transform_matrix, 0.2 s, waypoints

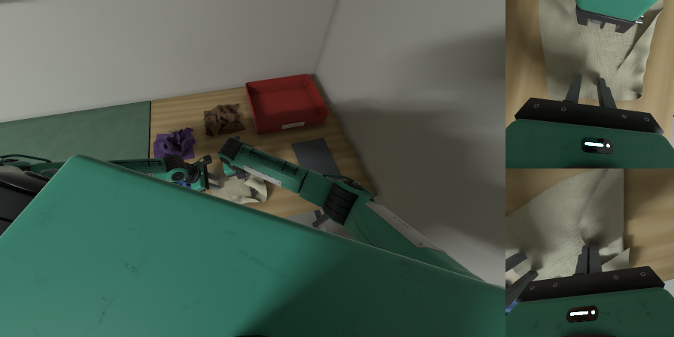R 448 167 24, 9 -15 -98, 49 -85 17, 2. L 385 270 17, 26 -46 -85, -87 -49 0, 30. Base. Head 18 62. Camera 114 23 779, 44 14 -88, 31 -95 0
right matrix: 0.868 0.488 0.088 0.448 0.496 -0.855 -0.151 0.167 0.002 0.175 -0.985 0.024; gripper: 0.002
left matrix: 0.418 -0.869 0.264 0.385 -0.736 -0.494 -0.462 0.270 0.532 -0.001 -0.847 0.017; gripper: 0.030
base: 0.000 0.000 0.000
head: 0.315 1.082

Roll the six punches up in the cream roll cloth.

right matrix: 0.869 0.487 0.087 0.452 0.495 -0.855 -0.154 0.160 -0.001 0.177 -0.984 0.021; gripper: 0.005
left matrix: 0.421 -0.869 0.259 0.384 -0.738 -0.494 -0.459 0.270 0.527 0.002 -0.850 0.014
head: 0.313 1.083
